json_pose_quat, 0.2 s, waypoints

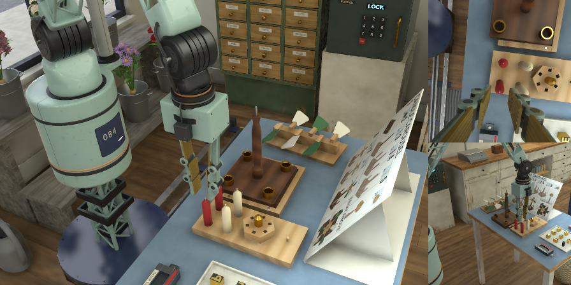R 661 -231 984, 0 0 -100, 100 1 0, 35. Camera 1117 -873 1666, -44 68 -58, 86 50 -7
{"arm": {"position": [0.661, -0.231, 0.984], "rotation": [0.001, 0.704, 0.710, 0.000], "gripper": 0.035}}

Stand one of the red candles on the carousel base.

{"arm": {"position": [0.661, -0.231, 0.971]}}
